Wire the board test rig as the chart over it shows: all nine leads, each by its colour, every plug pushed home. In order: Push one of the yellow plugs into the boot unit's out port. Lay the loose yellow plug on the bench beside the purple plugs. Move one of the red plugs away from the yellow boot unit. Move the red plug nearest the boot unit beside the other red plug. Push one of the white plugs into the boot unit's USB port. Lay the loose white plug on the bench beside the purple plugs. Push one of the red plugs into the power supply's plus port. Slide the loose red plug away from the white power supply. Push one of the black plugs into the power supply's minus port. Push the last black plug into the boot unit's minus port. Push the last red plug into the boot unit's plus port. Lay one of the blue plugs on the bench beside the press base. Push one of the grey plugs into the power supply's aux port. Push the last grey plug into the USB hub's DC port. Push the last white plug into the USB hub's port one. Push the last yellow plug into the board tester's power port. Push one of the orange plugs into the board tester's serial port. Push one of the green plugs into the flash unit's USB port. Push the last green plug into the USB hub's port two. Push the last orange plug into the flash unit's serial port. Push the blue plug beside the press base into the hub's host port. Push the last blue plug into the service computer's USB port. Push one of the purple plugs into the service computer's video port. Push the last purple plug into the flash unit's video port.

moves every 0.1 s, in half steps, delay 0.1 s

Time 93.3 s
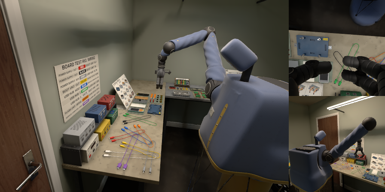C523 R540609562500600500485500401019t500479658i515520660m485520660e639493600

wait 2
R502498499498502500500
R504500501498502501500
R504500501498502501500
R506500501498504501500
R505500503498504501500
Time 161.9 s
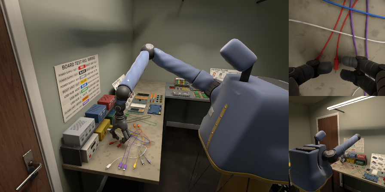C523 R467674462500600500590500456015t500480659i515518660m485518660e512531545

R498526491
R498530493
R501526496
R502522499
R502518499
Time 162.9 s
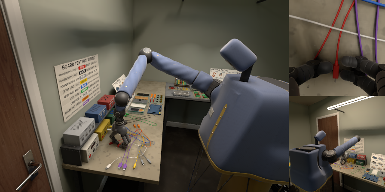C523 R467684461500600500590500456015t500480659i515518660m485518660e508538544

hold
Rt500505500i500495500m500495500
hold
Rt500505500i500495500m500495500
Rt500499500i500494500m500499500
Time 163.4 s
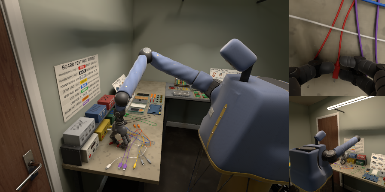C523 R467684461500600500590500456007t500484659i515514660m485514661e508538544

hold
Rt500502499i500498499m500497499
Rt500510495i500494496m500492496
Rt500516491i500490493m500487493
Rt500517489i500487492m500485492
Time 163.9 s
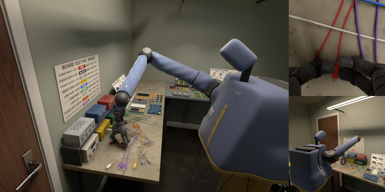C523 R467684461500600500590500456004t500485659i515510660m485512660e508538544

Rt500517489m500485492
R501494496i500487493
R501484496
R502476499t500517489e506486501
R502472499e508482502
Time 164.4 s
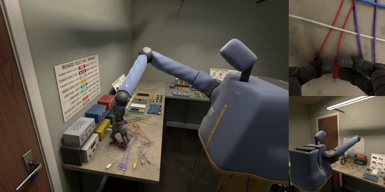C523 R467682461500600500590500456003t500486659i515509660m485512660e508537544

R502468499e507486504
R500468498e507486504
R500472498
hold
hold
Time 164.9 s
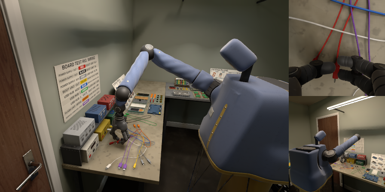C523 R467675461500600500590500456003t500486659i515509660m485512661e511532544

hold
hold
hold
R489482470500522500500
R477470443500544500500
R474476432500556498500e475514450
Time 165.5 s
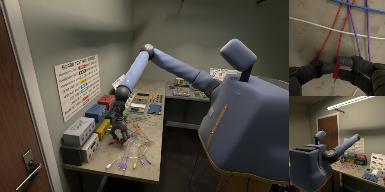C523 R466673459500600500586500450003t500486659i515509660m485512661e510532543

R472486431500564500500e473520450
R473492435500566500500e473528452
R475496436500566500500e474534456
R474500438500568500500e474536454
R473502434500568502500
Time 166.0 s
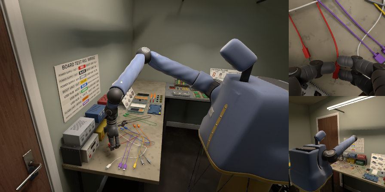C523 R458670441501600500543500409003t500486659i515509660m485512661e503537529

R466504430500564502500
R461510433500558500500
R457520456500536500500
R460526486500514502500t500517488i500486492m500484491e487528468
R476516498
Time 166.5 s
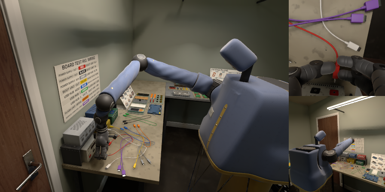C523 R449672425501600500491500400003t500486659i515509660m485513661e497548514

hold
hold
hold
R487500501
R474502504502498500500
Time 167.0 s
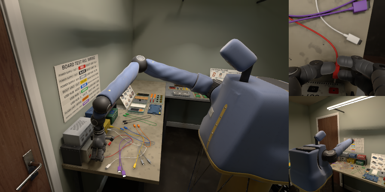C523 R444676424500600500488500401003t500486659i515509660m485513661e496549512

R472504503
R479504501
R488504499
R492502500500500502500
R494502500
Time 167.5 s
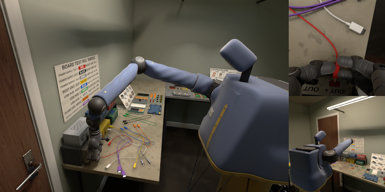C523 R438677425500600500489500401003t500486659i515509660m485513661e495551510

R494502499
R494502499
R494500499
R496498499
R496496501
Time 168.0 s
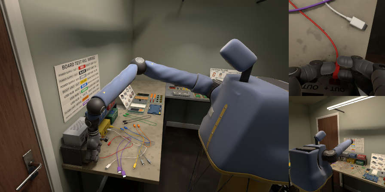C523 R436678426500600500489500401003t500486659i515509660m485513661e495552509

hold
hold
hold
R494496499
R492494500
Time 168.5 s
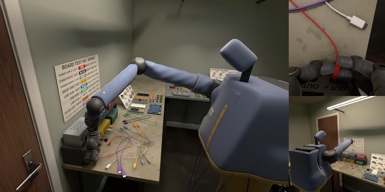C523 R435678426500600500489500401003t500486659i515509660m485512661e495552509

R492496500501500502500
R492496500
R489494501
R487496503500500502500
R485496502
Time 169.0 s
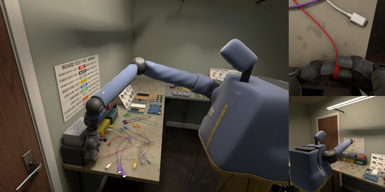C523 R434678426499600500489500401003t500486659i515509660m485512661e495552508

R487496501
hold
hold
R496496499
R502496499
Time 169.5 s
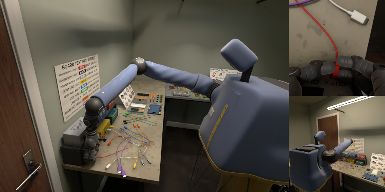C523 R433678426498600500489500401003t500486659i515509660m485512661e495552508

hold
R502498499
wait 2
R500496498
Rt500518488
R499498498t500513491i500492494m500489493
Rt500503497i500501498m500498497
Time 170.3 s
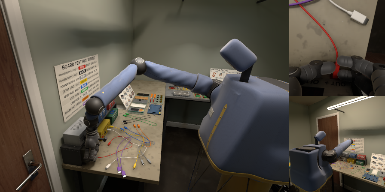C523 R433678426498600500489500401003t500486659i515509660m485512661e495552509

Rt500495500i500508500m500505499
Rt500494500i500509500m500506499
Rt500494500i500508501m500506500
Rt500497500i500504501m500503501
Rt500500499
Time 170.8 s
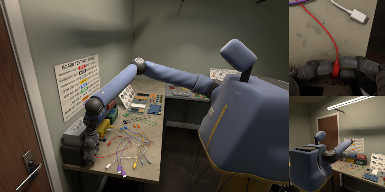C523 R433678426498600500489500401016t500480659i515518660m485518660e495552508

R502494499t500501500i500499500
R506484500i500499500e501492496
R511474497m500499500e503484497
R524462494500504498500e505482505
R534458494499508496500e506482510
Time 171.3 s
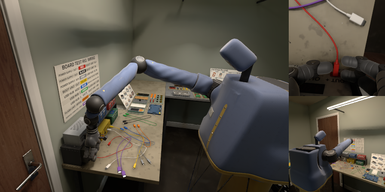C523 R434675426498600500488500401016t500480659i515518660m485519660e495549509

R524472496500506498500e503492505
Re499504496
hold
hold
R519492515t500498500i500502500m500502500
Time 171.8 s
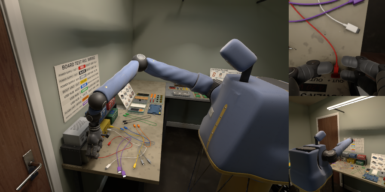C523 R438670425500600500485500401015t500480659i515518660m485518660e497546511

R534486535500502500500
R533488564498504500500i500502500
R526496587499504498500e519496581
R521500598500504498500e523494582
R521502596500506498500e525498582
